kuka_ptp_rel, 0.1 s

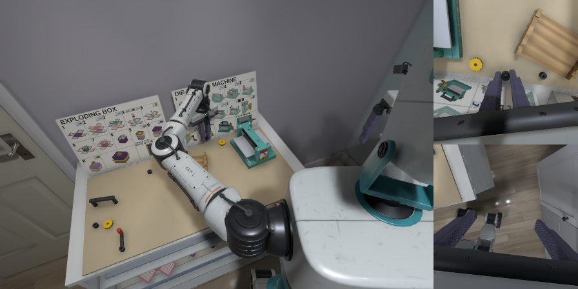R joints 122 51 -95 111 -63 101 -119, 380 -221 256, 0 0 -100, 2 -100 0, 128. L joints 84 46 -78 63 83 -95 56, 571 387 79, 0 0 -100, -64 77 0, 17. Torso joints 351. Base. Camera -136 272 784, 68 6 -73, 3 -100 -6

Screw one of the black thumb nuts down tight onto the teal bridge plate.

L: PTP_REL {A1 0.60, A2 -1.65, A3 0.39, A4 -0.36, A5 -0.22, A6 -0.77, A7 4.83}
L: GRIP(0.2)
